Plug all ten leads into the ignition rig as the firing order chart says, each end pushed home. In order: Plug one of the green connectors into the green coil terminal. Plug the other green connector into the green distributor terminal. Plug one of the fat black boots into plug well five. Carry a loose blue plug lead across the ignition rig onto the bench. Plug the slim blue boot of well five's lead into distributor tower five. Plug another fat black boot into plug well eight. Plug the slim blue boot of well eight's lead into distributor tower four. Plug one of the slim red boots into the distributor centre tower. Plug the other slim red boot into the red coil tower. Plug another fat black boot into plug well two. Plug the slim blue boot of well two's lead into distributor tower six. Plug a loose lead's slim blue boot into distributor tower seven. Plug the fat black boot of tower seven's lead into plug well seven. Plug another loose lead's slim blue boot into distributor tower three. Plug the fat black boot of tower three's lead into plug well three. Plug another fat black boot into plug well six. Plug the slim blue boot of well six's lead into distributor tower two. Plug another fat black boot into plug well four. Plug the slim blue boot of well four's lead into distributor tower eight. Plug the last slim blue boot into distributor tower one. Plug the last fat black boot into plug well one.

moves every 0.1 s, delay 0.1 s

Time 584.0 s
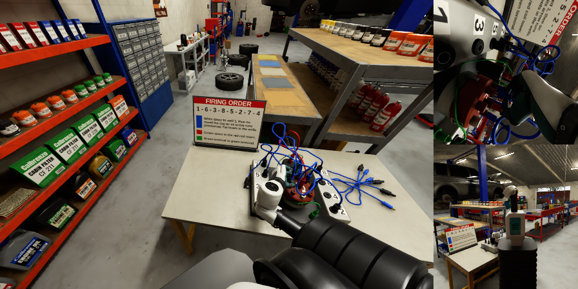C542 R585639347592538511487504599002t516534607i518559609m507545563r490543556l478542551e593614256 E470542

R499492499
R498490499
hold
hold
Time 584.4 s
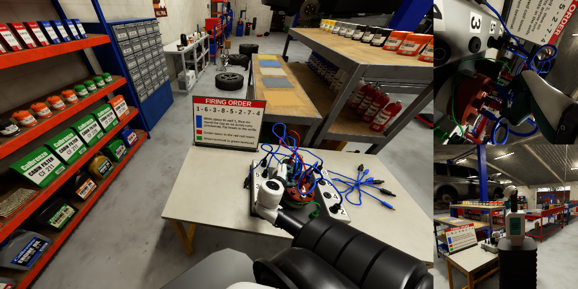C542 R585637347592538510487505599003t517534607i518558609m507545563r490543556l478542551e594612258 E470542

hold
R499498500503500497500
R499497500506500495500
R499499499506500496500
